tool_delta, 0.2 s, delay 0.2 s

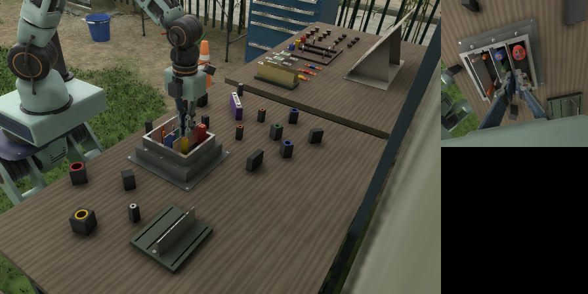R -73 548 799, -1 100 0, 83 1 -56, 8. Base. Camera 660, 3 60 80, 100 -5 0

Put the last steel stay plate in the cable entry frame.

R500500478500500500501 B500500500
